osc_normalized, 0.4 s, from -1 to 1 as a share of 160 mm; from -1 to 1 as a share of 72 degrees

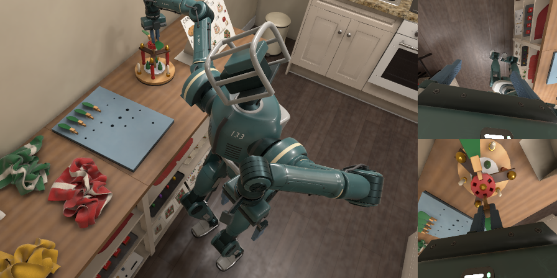R -39 -720 235, 2 11 -99, -99 16 0, 13. L 333 303 448, 0 0 -100, 0 -100 0, 110. Base. Camera 674 512 1232, -43 -46 -78, -79 61 8

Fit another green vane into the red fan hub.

[0.002, 0.002, -0.034, -0.011, -0.002, -0.013, 1.00, 0.000, 0.000, 0.000, 0.000, 0.000, 0.000, -1.00, 0.000, 0.000, 0.000]
